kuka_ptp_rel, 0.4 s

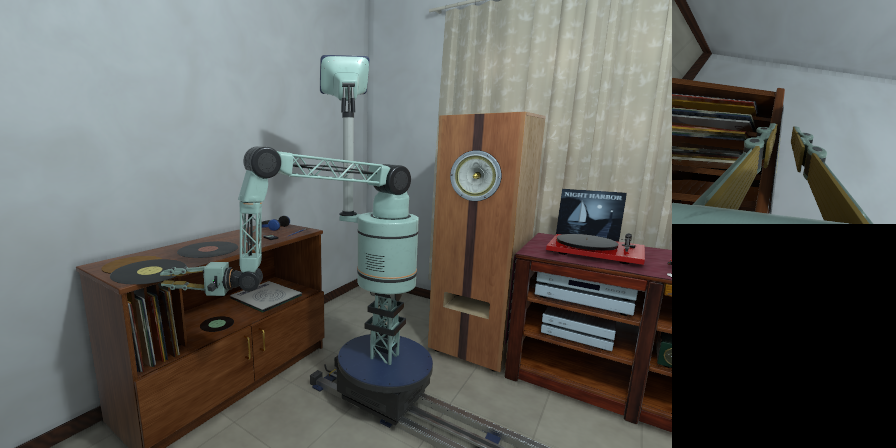R joints -152 77 100 31 -88 -91, -775 625 8, -51 86 1, 1 0 100, 31. Torso joints 160. Base. Camera -1666 -726 555, 83 51 -22, 52 -85 -1

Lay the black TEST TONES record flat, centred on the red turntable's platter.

PTP_REL {A1 0.15, A2 0.09, A3 -0.47, A4 -0.15, A5 0.34, A6 -0.18}
